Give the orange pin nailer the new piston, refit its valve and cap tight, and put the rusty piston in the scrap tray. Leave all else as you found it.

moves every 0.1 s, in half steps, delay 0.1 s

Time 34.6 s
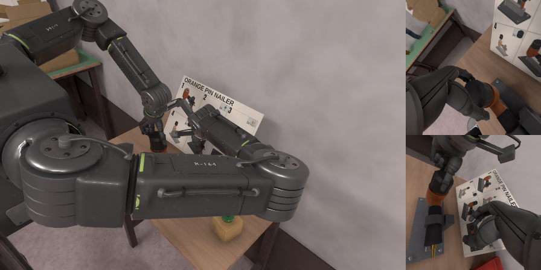C539 R497644414500600501491499600032t513518604i520562606m505561605r492534556l482533550e529584324 L462650432517597480561474425070t513503605i520420605m505420605r492466552l482467548e418557452

L503500500500628500500r500500502l500500501
L502498499500644500500e457500521
L502498496500648500500l500500501e426530537
L502498496500650500500e402558545
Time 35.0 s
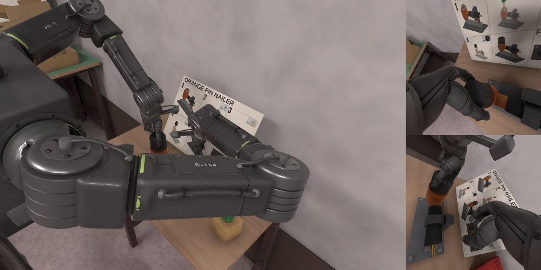C539 R497644414500600501491499600032t513518604i520562606m505561605r492534556l482533550e530584324 L463650432501597474506474404070t513502605i520420605m505420605r492466555l482467549e414554453

L500500497499650498500l500501501e401560538
L500500500500650497500e414542526
L500500497500650497500e431524517
L500498494499650498500e448520510
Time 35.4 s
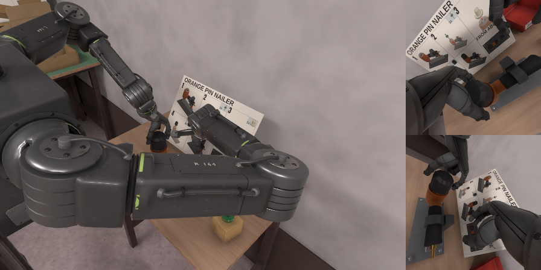C539 R497644414500600501491499600032t513518604i520562606m505561605r492534556l482533550e530584324 L462650432480596482429473435070t513502605i520420605m505420605r492466555l482467550e399562459

L499498493499650498500
L499498496497648497500
L499498496497648497500
L500498497497648497500
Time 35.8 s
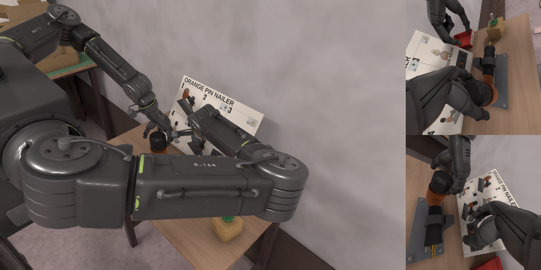C539 R497644414500600501491499600032t513518604i520562606m505561605r492534556l482533550e530584324 L462650432474596508407473526070t513502605i520420605m505420605r492466555l482468550e394562460

L499496496497648500500
L498496494497650500500
L495498494497652500500e542536490
L495498494497652500500e552524487
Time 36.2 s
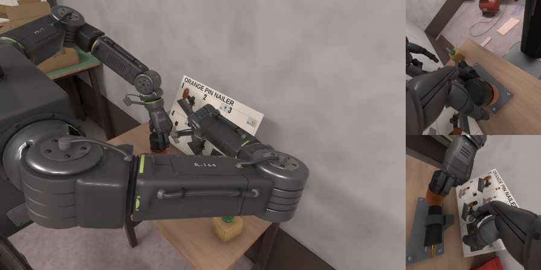C539 R497644414500600501491499600032t513518604i520562606m505561605r492534556l482533550e530584324 L462650433486596524451473583070t513502605i520420605m505420605r492466555l482468550e397565460

L495498497497650500500e559508483
L496498498498650501500e562498481
L496498501500650500500e567484477
L496498501501648502500t500499500i500501500m500502500e563472475
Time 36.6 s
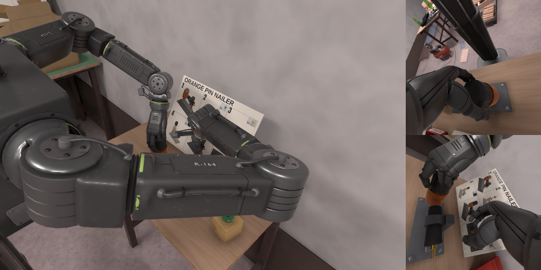C539 R497644414500600501491499600032t513518604i520562606m505561605r492534556l482533550e530584324 L462650432510597524535474590070t513502605i520420605m505420605r492466555l482468550e405568458

L496498501501610502500t500493500i500507500m500508500
L497498500501562502500t500488500i500512500m500512500
Lt500489500i500510500m500505500
Lt500501500i500499500m501500500
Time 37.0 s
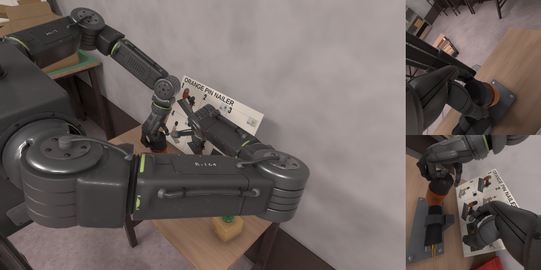C539 R497644414500600501491499600032t513518604i520562606m505561605r492534556l482533550e530584324 L462650432523597512585474546056t513495605i520427605m505427605r492466555l482468550e413564455

Lt500495500i500502500m500503500l500500499
Lt500488500i499506500m500507499r500500498l501500498
Lt500481499i499510500m500510499
L497498500500496500500t501483499r500500497l501500498
L499498498500460500500t501482498i500511499m500511498l501500498
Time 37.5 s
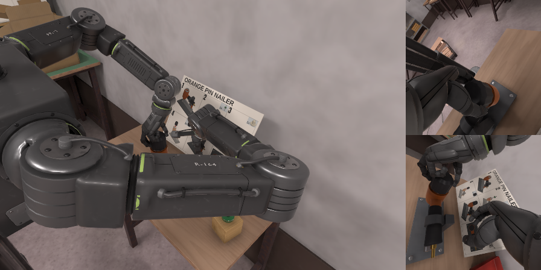C539 R497644414500600501491499600032t513518604i520562606m505561605r492534556l482533550e530584324 L462650432523597512585474545054t513494605i520427605m505427605r492467554l483468548e413564455

L500500497502412499500r500500498e477504510
L502500496502372499500r500500498l500500498
Re500500503 L502498496502354499500r500500498l500500498e455498518
L502498499500350500500
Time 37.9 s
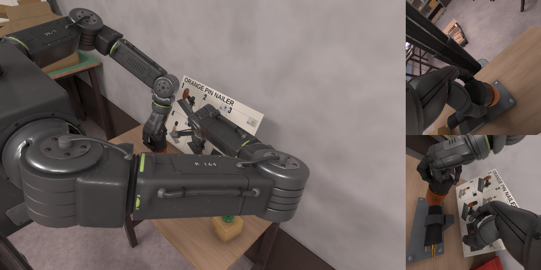C539 R497644414500600501491499600032t513518604i520562606m505561605r492534556l482533550e529584324 L462650432514597522552474581054t512494605i521427605m505428605r492467551l483467546e408565457

L503498500500348500500t503482499m500510499r499500498l500499498e452480515
L503498500502348499500e449488515
L501498502502348499500e444492514
L501498502500350497500i498510500r500499499l500499499e441508514
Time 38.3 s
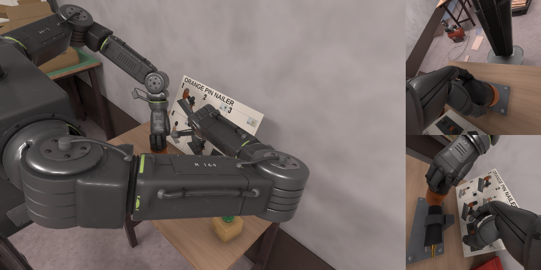C539 R497644414500600501491499600032t513518604i520562606m505561605r492534556l482533550e530584324 L462650432494596526480473594054t513494605i521427605m505427605r492467549l482467544e402563459

L500498503500350497500e451506510
L500498503500350497500
L498500501502348499500
L498500501502348499500t501484499i499512500r500499499l500499499
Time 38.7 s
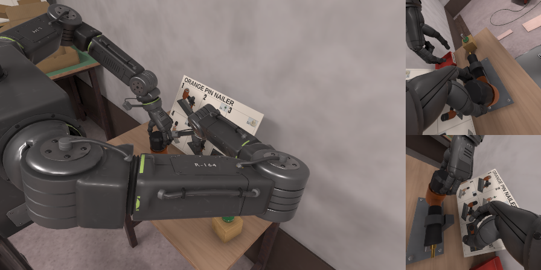C539 R497644414500600501491499600032t513518604i520562606m505561605r492534556l482533550e530584324 L462650432476596512414473544054t514493605i520426605m505427605r492466548l482466543e393564460

L497500503502348499500
L497500503502348499500e511540498
L495500504502348499500e534524494
L496500501501348502500r500499500e562500489
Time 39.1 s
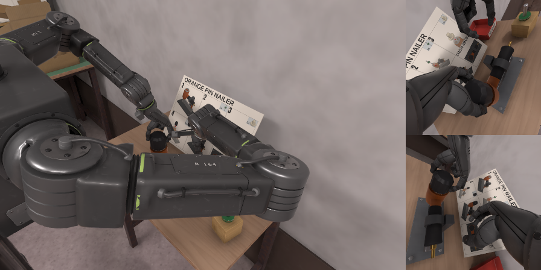C539 R497644414500600501491499600032t513518604i520562606m505561605r492534556l482533550e530584324 L462650432476596489412474460054t513494605i520427605m505427605r492465547l482465542e391569461

L494500500501350502500e586468484
Re500498503 L494500500501350502500e604436471
L493500498501350502500e605430463
L493498498503348503500e600436457
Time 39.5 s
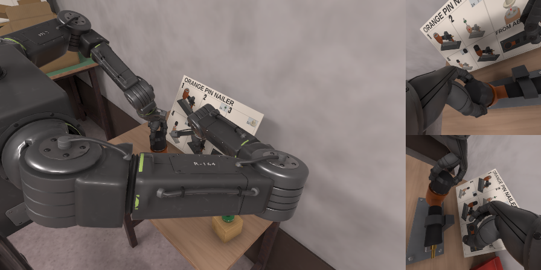C539 R497644414500600501491499600032t513518604i520562606m505561605r492534556l482533550e530584324 L462650432494596474476473407054t513494605i520427605m505428605r492464547l482465542e403566458

L495498497501350504500t502482499i499510500e583454458
L495498497500388503500
L497498497501436502500
L497500500500476500500
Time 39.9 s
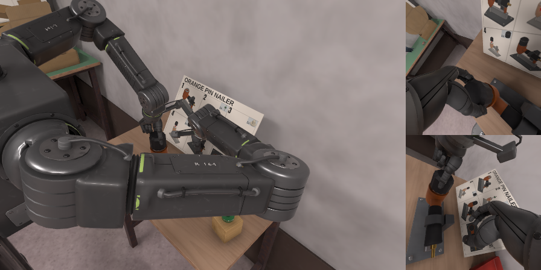C539 R497644414500600501491499600032t513518604i520562606m505561605r492534556l482533550e530583324 L462650432516597479558474423054t512494605i520427606m505428605r492464547l482465542e417557452

hold
L499500498
Lt503482498
Lt502489500i499506500m500506500
Lt500498500i500501500m500501500
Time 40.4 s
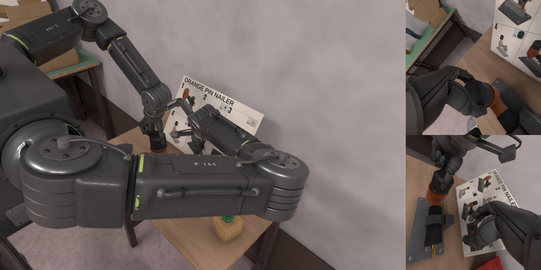C539 R497644414500600501491499600032t513518604i520562606m505561605r492534556l482533550e530583324 L462650432516597481562475426056t512495605i520427606m505427605r492464547l482465542e418557452

Lt500501500i500499500m500499500
Lt500501500i500499500m500499500
Lt500502500i500498500m500498500
Lt500502500i500498500m500498500
Lt500505500i500495500m500493500r500500501l500501502
Lm500494500r500501503
Li500497500r500503504l500502505
